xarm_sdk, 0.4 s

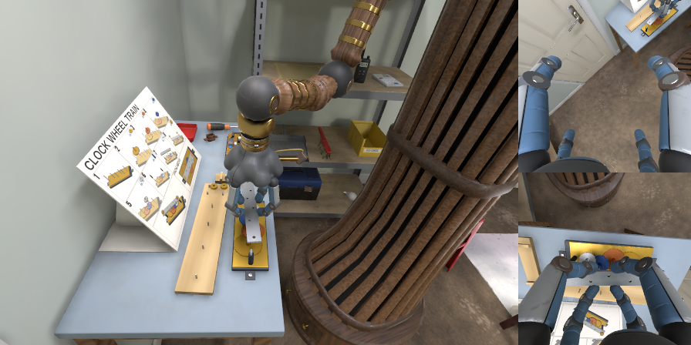R 548 5 102, 0 -1 -100, 86 51 -1, 42, tips 0 -31 178, 30 -1 177, -3 31 177, -31 3 178. L 427 566 582, 49 -16 -86, -27 -96 2, 195, tips 0 110 179, 110 0 179, 0 -110 179, -110 0 179. Camera 720 447 575, -31 -73 -61, -94 35 6
right.set_servo_cartesian([548.0, 4.7, 101.7, -179.6, 0.6, 120.8])
right.set_gripper_position(184)
right.move_thumb(0.0, -30.6, 178.0)
right.move_index(29.9, -1.1, 177.5)
right.move_middle(-2.7, 31.2, 176.9)
right.move_ring(-31.1, 2.6, 177.9)
left.set_servo_cartesian([426.8, 566.2, 581.7, 178.7, -30.9, -15.2])
left.set_gripper_position(850)
left.move_thumb(0.0, 109.8, 178.8)
left.move_index(109.9, 0.0, 178.8)
left.move_middle(0.0, -109.9, 178.8)
left.move_ring(-109.9, 0.0, 178.8)

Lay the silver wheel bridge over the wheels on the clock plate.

right.set_servo_cartesian([551.4, 19.6, 84.1, -180.1, 0.0, 116.8])
right.set_gripper_position(116)
right.move_thumb(-1.0, -19.6, 173.0)
right.move_index(16.7, 8.4, 171.3)
right.move_middle(7.3, 18.2, 170.8)
right.move_ring(-14.8, -8.7, 169.8)
left.set_servo_cartesian([426.6, 566.0, 581.8, 178.8, -31.0, -15.3])
